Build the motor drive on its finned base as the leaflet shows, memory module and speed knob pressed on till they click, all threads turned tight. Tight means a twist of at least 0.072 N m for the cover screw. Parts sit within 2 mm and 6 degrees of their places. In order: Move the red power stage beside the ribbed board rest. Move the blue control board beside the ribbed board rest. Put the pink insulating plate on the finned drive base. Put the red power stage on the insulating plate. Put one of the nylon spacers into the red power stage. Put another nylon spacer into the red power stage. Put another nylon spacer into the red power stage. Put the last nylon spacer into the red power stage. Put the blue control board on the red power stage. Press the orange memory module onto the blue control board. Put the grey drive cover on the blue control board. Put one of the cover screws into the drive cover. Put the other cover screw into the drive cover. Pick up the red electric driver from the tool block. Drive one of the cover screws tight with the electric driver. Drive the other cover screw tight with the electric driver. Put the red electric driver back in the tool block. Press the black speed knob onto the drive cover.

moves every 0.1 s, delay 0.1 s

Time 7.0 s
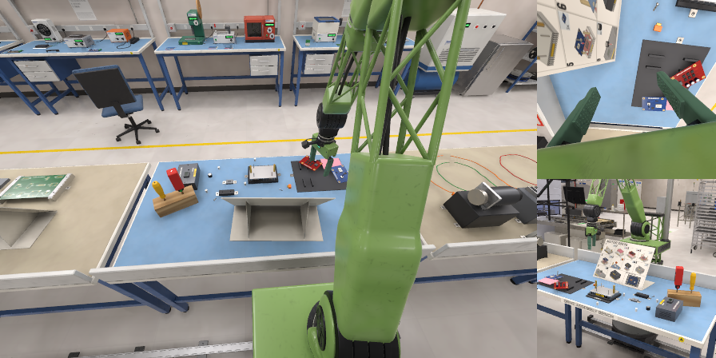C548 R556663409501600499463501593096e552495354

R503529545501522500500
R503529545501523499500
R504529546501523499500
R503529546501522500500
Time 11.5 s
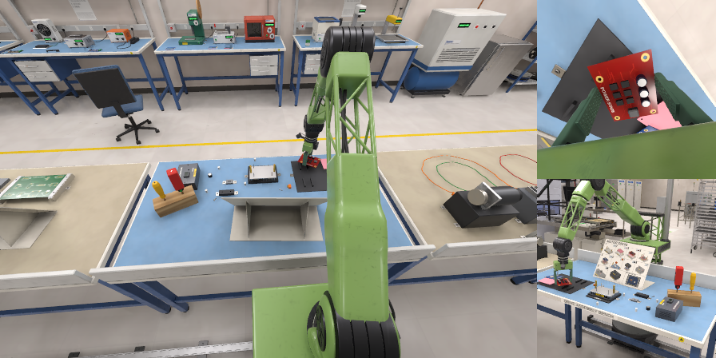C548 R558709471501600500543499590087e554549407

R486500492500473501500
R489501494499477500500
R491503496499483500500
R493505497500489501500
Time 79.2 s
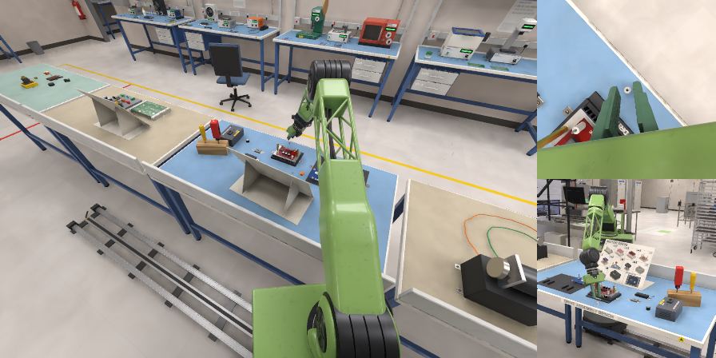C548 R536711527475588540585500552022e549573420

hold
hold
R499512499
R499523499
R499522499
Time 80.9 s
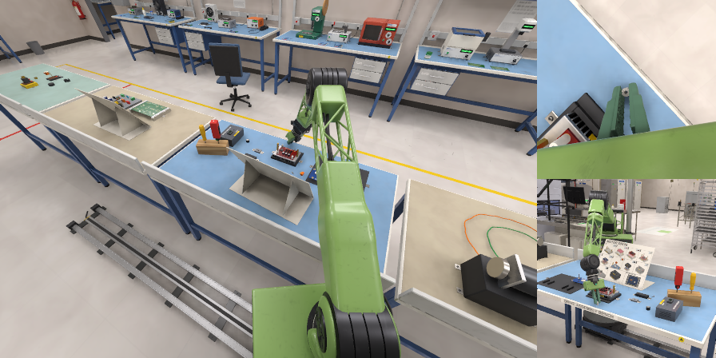C548 R535720527475588540585500552010e549580422

hold
R500487500
R500474500
R501464496
R502462491
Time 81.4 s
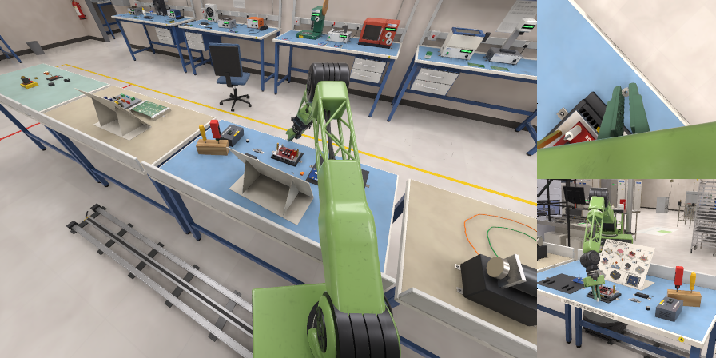C548 R535712527475588540585500552010e549576421

R503467484
R504474477
R505484469
R507491462
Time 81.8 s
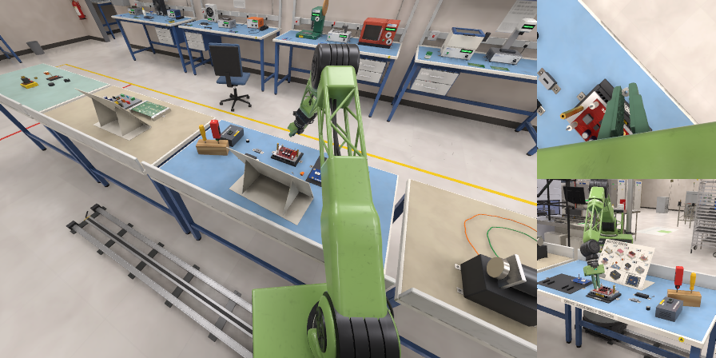C548 R537699518475588540585500552010e550561414

R507497458
R508502460
R506506467
R505510477
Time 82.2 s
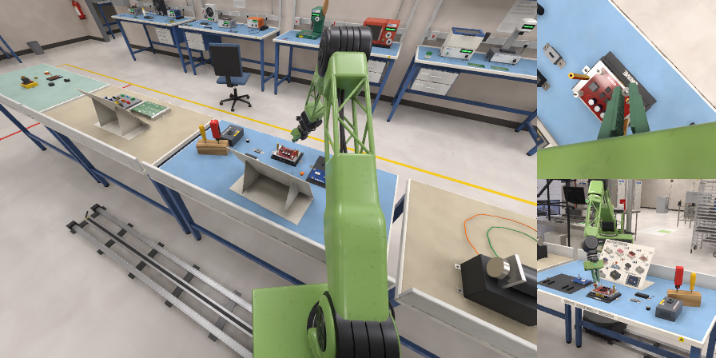C548 R540698501475588540585500552010e552550408

R502513488
R500513496
R500509499
hold
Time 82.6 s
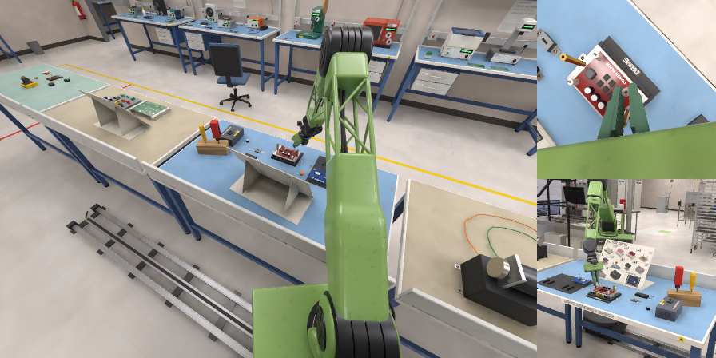C548 R541703496475588540585500552010e553550408

hold
hold
hold
R500500500500500499500
R500501500
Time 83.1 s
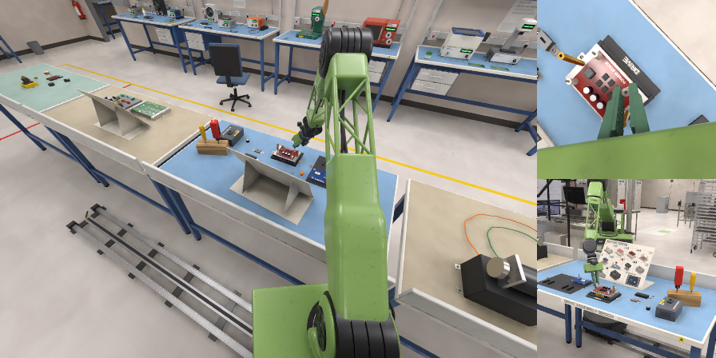C548 R541704496476588540585500552010e553551408

R499503501
R500505501
R500506500
R500505500
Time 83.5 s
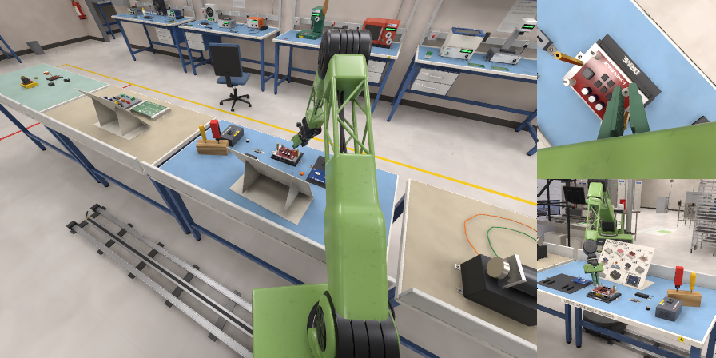C548 R541705496476589540585499552010e553551409

R500505500
R500505500
R500506500
R500506500
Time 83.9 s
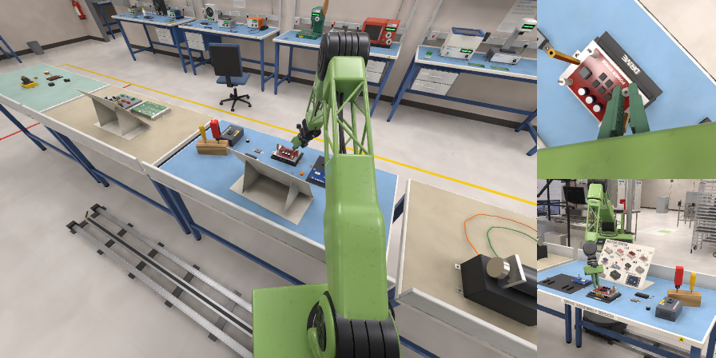C548 R541708496476589540585499552010e553553410

R500505500
R500505500
R500506500
R500506500
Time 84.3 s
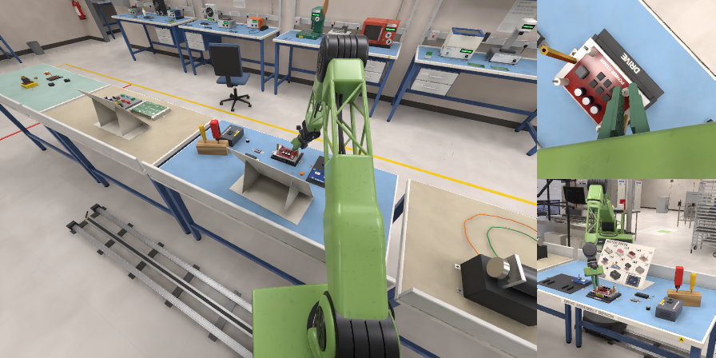C548 R541710496476589540585499552010e553555411

hold
hold
hold
R500501500500500500512
hold
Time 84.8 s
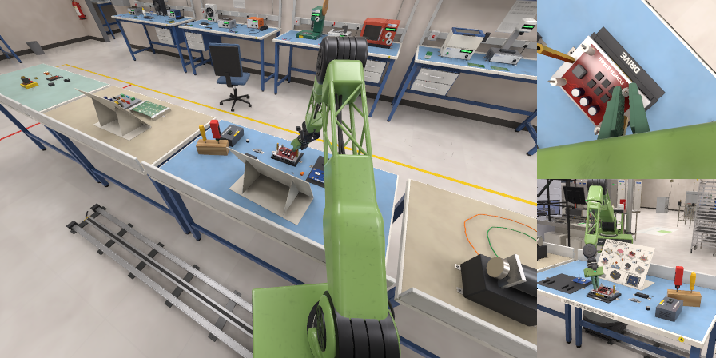C548 R541711496476589540585499552010e553556411

hold
hold
hold
hold
R500489500
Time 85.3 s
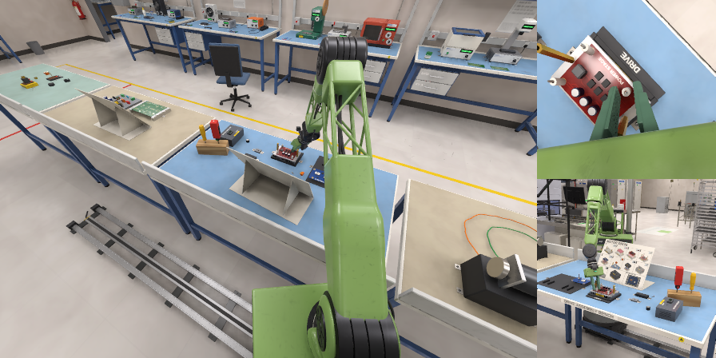C548 R541711496476589540585499552022e553556411

R500480500
R501485499
R501496500
hold
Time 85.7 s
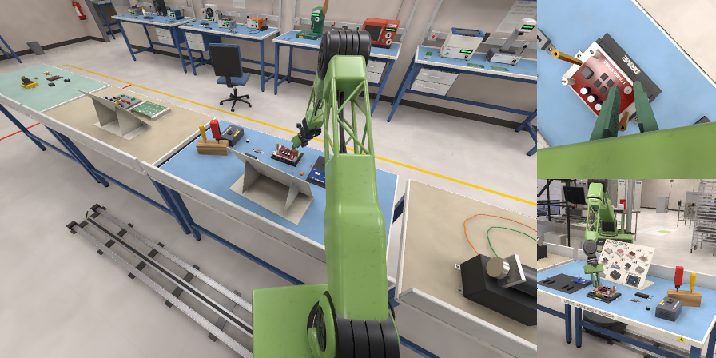C548 R541706496476588540585499552022e553552409

R499499500
hold
hold
hold
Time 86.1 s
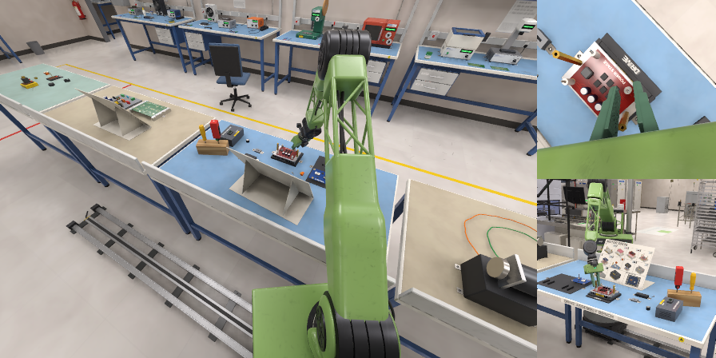C548 R541706496476589540585499552022e553552409

R500500501
hold
hold
hold
R501486498499500500540
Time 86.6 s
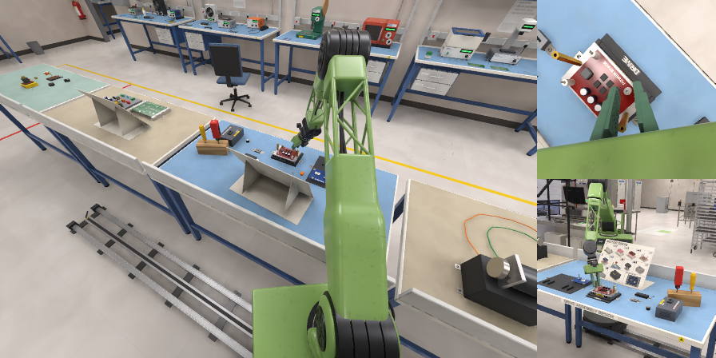C548 R541706496476588540585499552022e553552409

R503472496499499499540
R506466489499497497540
R510472484497496496540
R514481477496494494540
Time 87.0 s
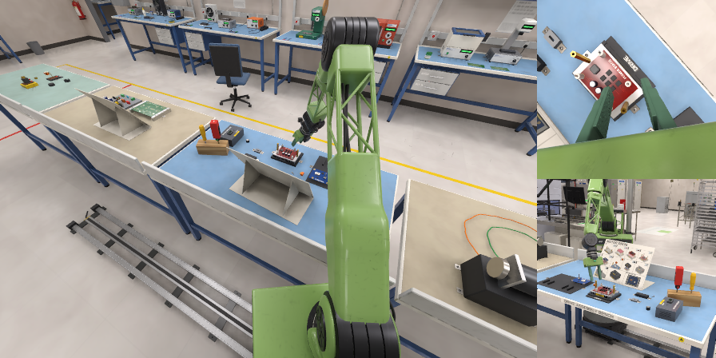C548 R543694493478590538584498555052e553544404

R518489470495492493537
R523496464493490492500
R527501458491488490500
R529502455491487490500
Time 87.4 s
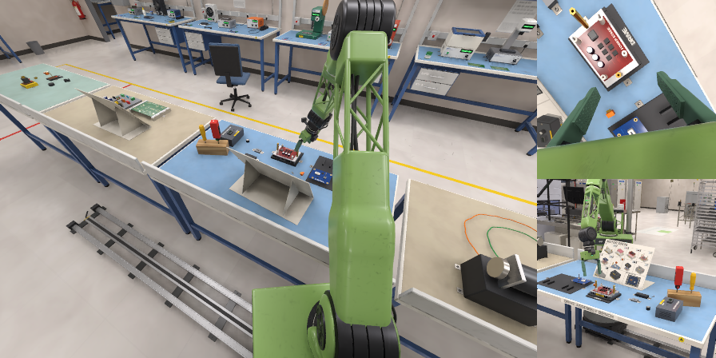C548 R551690479484595527575494566096e556535397

R529501455491487491500
R528502455490487491500
R527503457490487492500
R524507463491489493500
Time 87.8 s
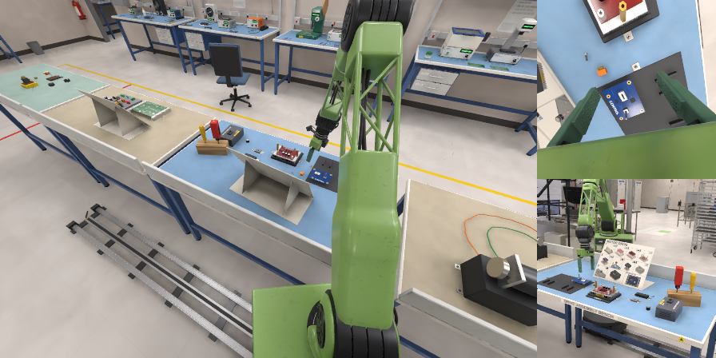C548 R564691459493599512559494580096e561530392

R520513469492491494500
R513523478494493496500
R509529485496496498500
R505528492498498499500
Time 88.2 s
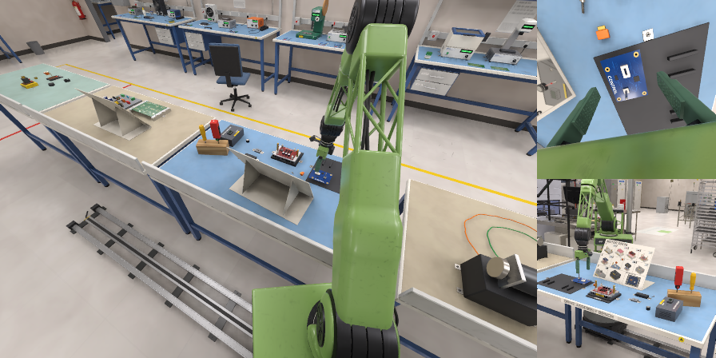C548 R571698447499600502548499588096e564531393

R502522497
R500512499
hold
hold
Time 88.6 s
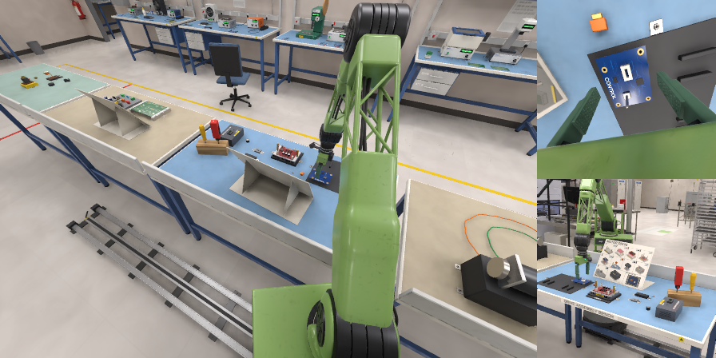C548 R572706445500600501547500588096e566537398

R500500500
R501502500
R503508498
R506516497
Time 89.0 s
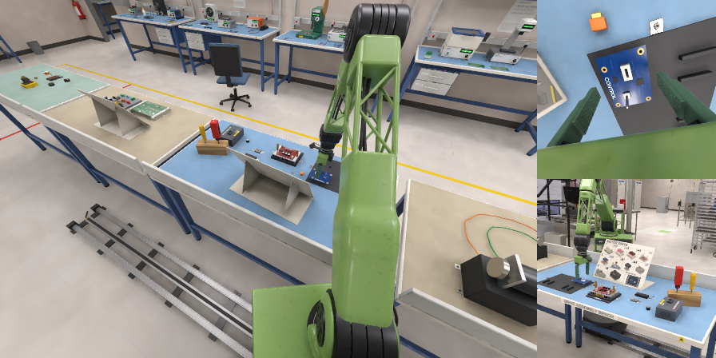C548 R573706445500600501547499588096e566537398

R506519497
R503517498
R501513499
R500509500
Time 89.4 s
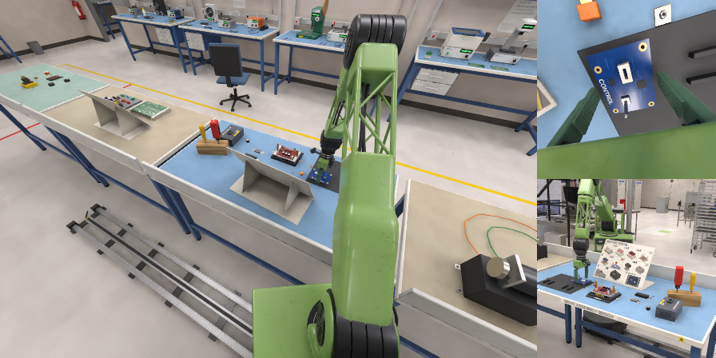C548 R575714444500600500547500588096e568543402

R500504500
hold
hold
R500500500499500500460
R500500500499500500460
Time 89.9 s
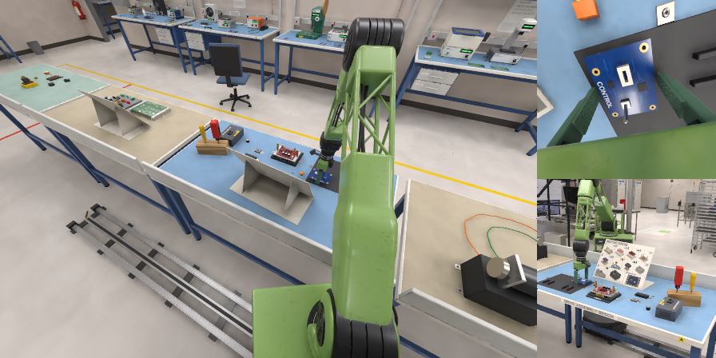C548 R575716444500600501547500588096e568545403

R500500500500500500460
R500500500500500500490
R500500500500500500490
R500500500500500500490
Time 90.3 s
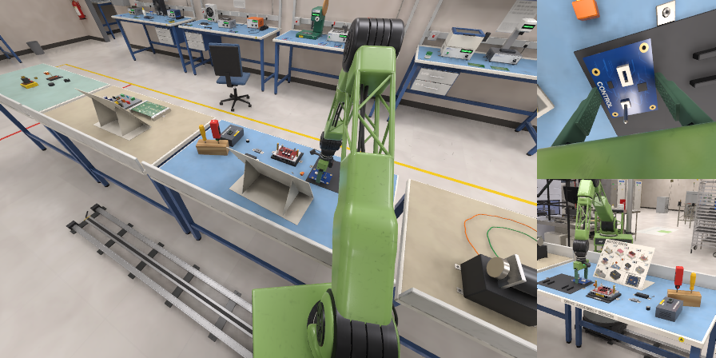C548 R575716444500600500547500588087e568545403

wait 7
R500499500
hold
hold
hold
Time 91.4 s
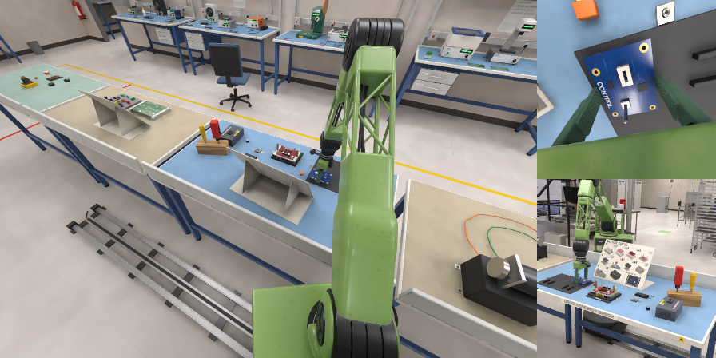C548 R575716444500600500547500588087e568545403

R500486499
R500471499
R500458499
R500453501
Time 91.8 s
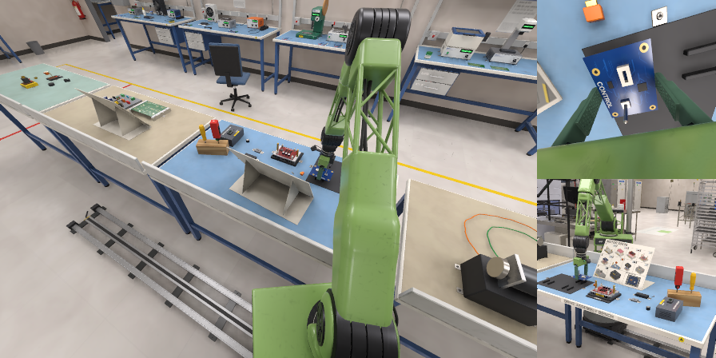C548 R575707444500600500547500588087e568540400

R500449501
R500448500
R500448500500499500500
R499449501500497500500
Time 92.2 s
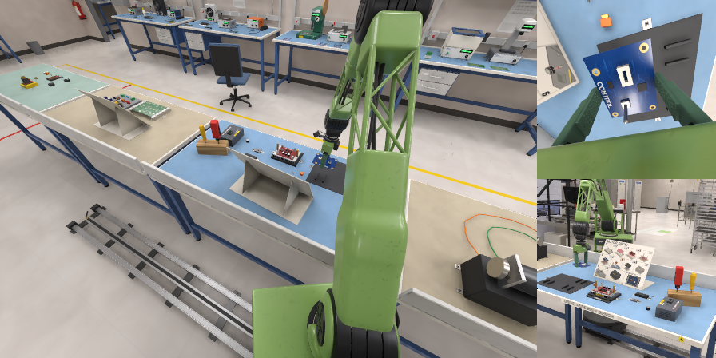C548 R575684444500600500547500588087e566524387

R496455504500493500500
R494464507500489500500
R492475509500484500500
R489484511500479500500
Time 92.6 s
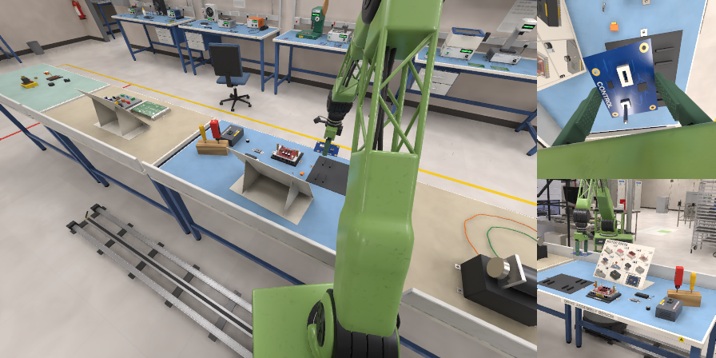C548 R573666446500600500535500594087e563512376

R486492515500473500500
R484498517500468500500
R483499518500466500500
R483500518500466500500
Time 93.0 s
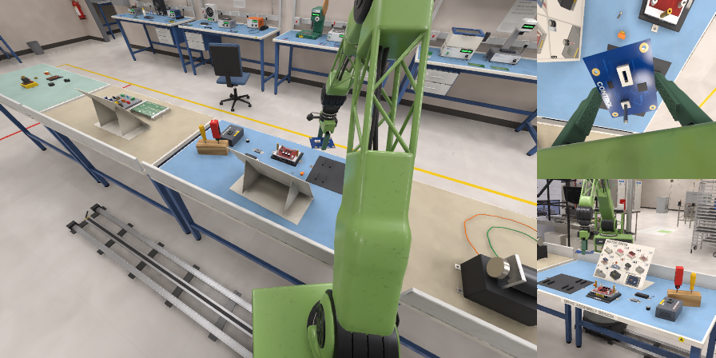C548 R566663453500600500491500600087e559512376

R483500518500466500500
R483500518500466500500
R483500517500466500500
R483501517501466500500
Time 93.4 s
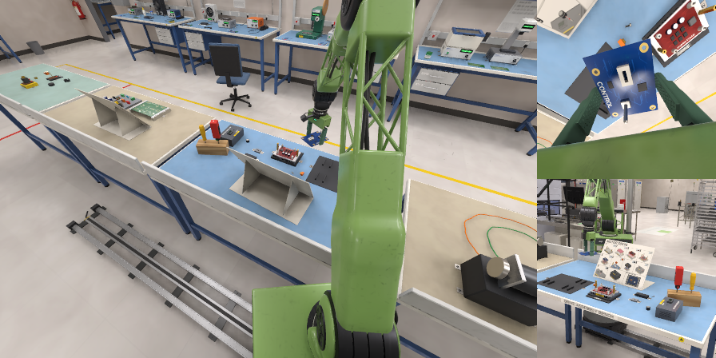C548 R559662461500600500442500581087e554516380

R482501518501466500500
R482499518500466500500
R483499518500466500500
R483500518500466500500
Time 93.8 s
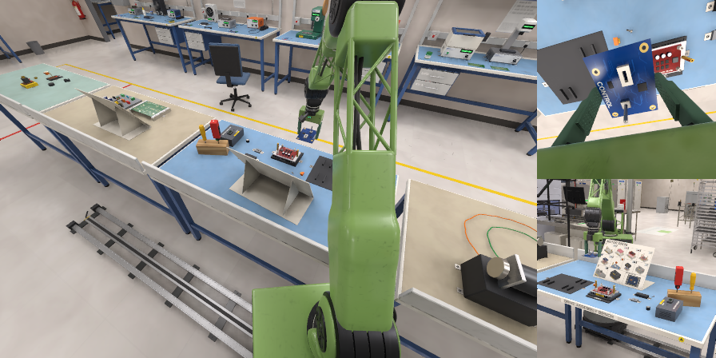C548 R551662469500600500408500540087e549519384

R482501517500465500500
R483501518500465500500
R483499518500466500500
R483500518500466500500
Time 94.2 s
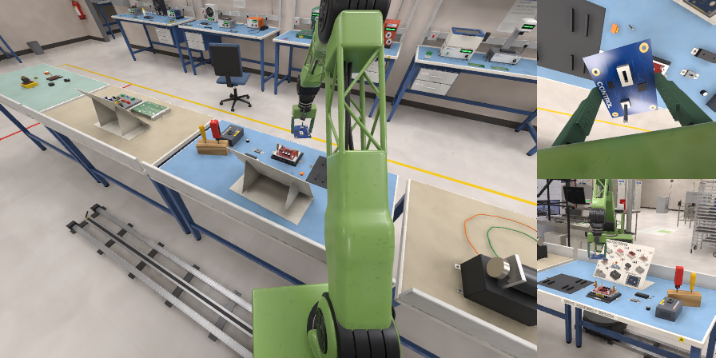C548 R543663477500600500401500487087e545524388

R483500518500466501500
R483500517500466501500
R483502516501467500500
R484506515501470500500
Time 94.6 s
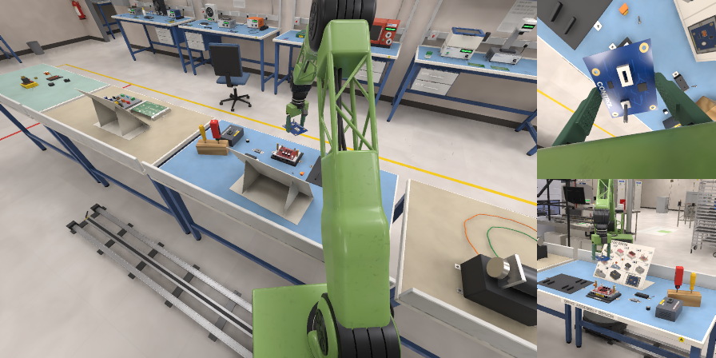C548 R536663484499600500421499439087e540529392

R488512513500476500500
R491520511500481500500
R493532507500486500500
R495540505501491500500
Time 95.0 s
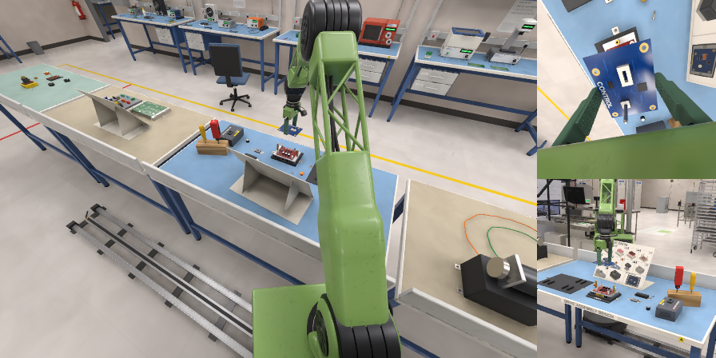C548 R530670490500600500447500415087e537535398

R498547502
R499549501500499500500
R500546500
R500540500
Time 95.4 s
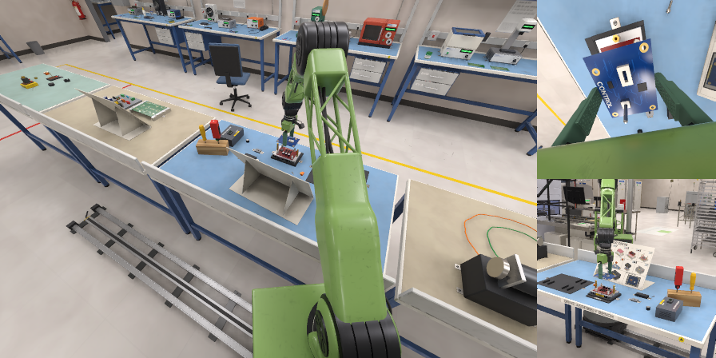C548 R529691491500600500452500412087e535547406

R500530499
R500522500
R500512500
hold
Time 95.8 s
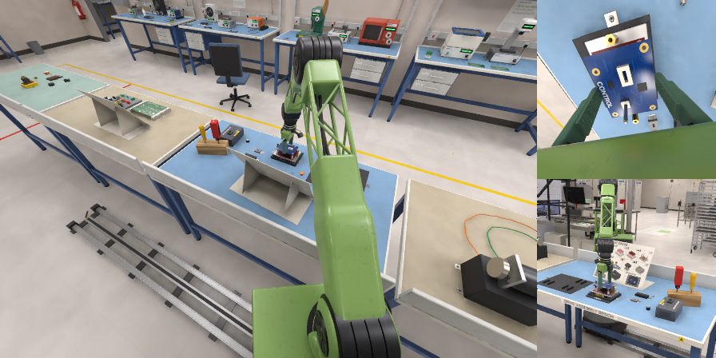C548 R530703491500600500452500412087e535556411

hold
hold
hold
R500500499
R501501499
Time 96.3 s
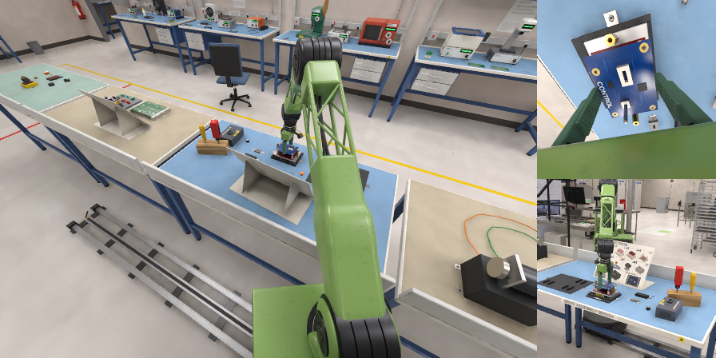C548 R530704491500600500452500412087e535557411

R501502499
R500504500
R499504500
R500504500
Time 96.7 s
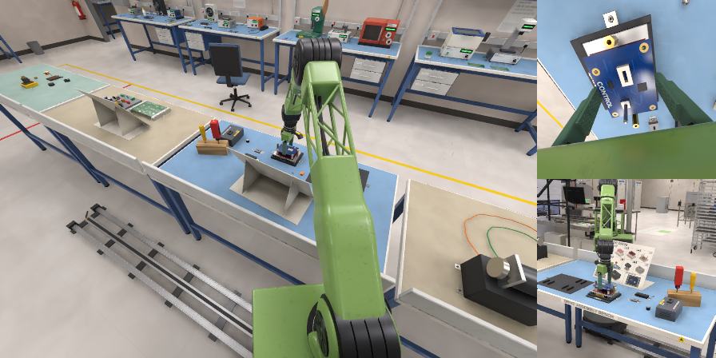C548 R530705491500600500452500412087e535557412

R500504500
R500504500
hold
hold
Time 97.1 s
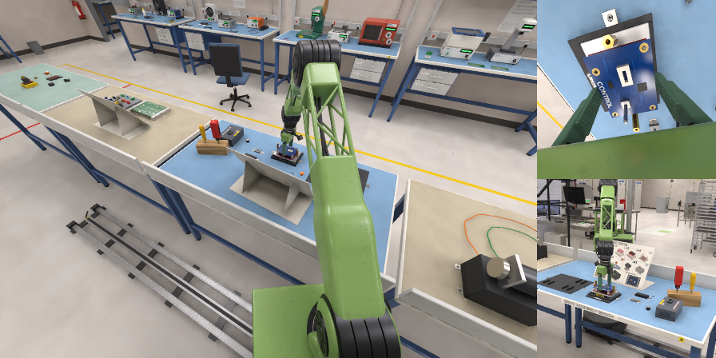C548 R530707491500600500452500412087e535558412

hold
R500501500500500500510
R500500500500500500509
R500500500
hold
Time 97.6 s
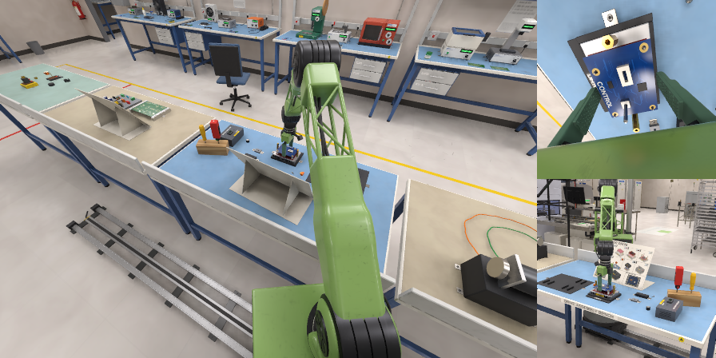C548 R530707491500600500452500412096e535558412

hold
hold
R500493500
R500487500
R500490499
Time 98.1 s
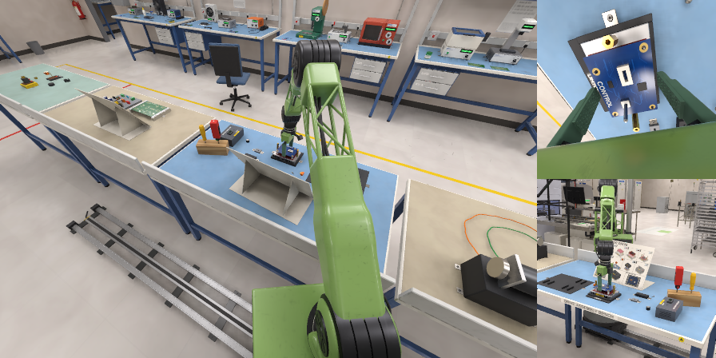C548 R530706490500600500452500412096e535558412

hold
hold
hold
R500486499500502500460
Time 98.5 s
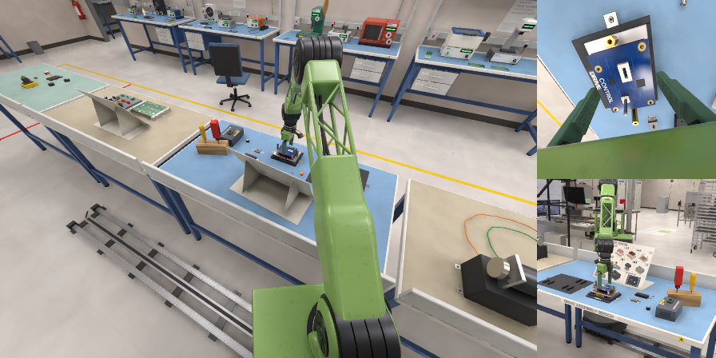C548 R530703490500600500452500412096e535556411

R501474498501506501460
R502473495502512502460
R504481494502517504460
R505489491502524506468
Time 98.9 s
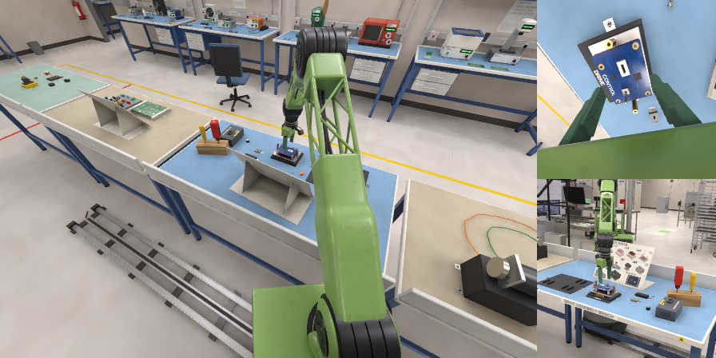C548 R530695490498600502444500417067e536549407

R506493488502530507500
R506497486501532509500
R506499487500533510500
R507499487500534510500
